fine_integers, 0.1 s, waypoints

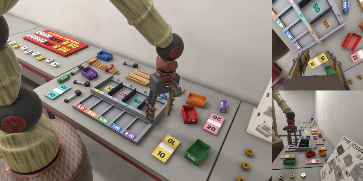R 470 -79 103, 1 2 -100, 99 -11 0, 64. Base. Camera 92 -507 630, 43 68 -60, 86 -51 4
47047,-7850,10294,-23326,-20921,-231,6408,0,0,0

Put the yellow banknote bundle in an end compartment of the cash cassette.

45686,-13087,8897,-19440,-24693,41,9953,-1,-20,-1
